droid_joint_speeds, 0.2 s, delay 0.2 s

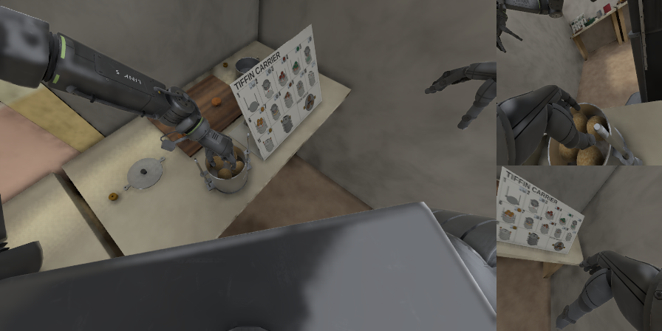R joints -65 62 93 127 90 -81 9, 322 -467 336, 0 0 -100, 100 0 0, 81, tips 13 -11 103, 18 89 104, 3 90 105, -11 90 102, -24 88 86. L joints 115 14 -147 105 3 35 77, 369 17 141, -17 0 -98, 39 92 -7, 31, tips 12 -9 105, 12 -70 105, 5 -37 62, -8 -34 55, -18 -33 50. Torso joints 766. Base. Camera 115 -13 616, 45 -8 -89, -17 -98 0

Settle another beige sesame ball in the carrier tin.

[0.00, 0.00, 0.00, 0.00, 0.00, 0.00, 0.00, 0.00, 0.000, 0.000, 0.000, 0.000, 0.000, 0.000, 0.000, 0.000, 0.000, 0.000, 0.000, 0.000, 0.000, 0.000, 0.000, -0.04, 0.06, 0.07, 0.01, -0.16, 0.00, 0.13, 0.62, 0.000, 0.000, 0.000, 0.000, 0.000, 0.000, 0.000, 0.000, 0.000, 0.000, 0.000, 0.000, 0.000, 0.000, 0.000, -0.001, 0.000, 0.000, 0.00]
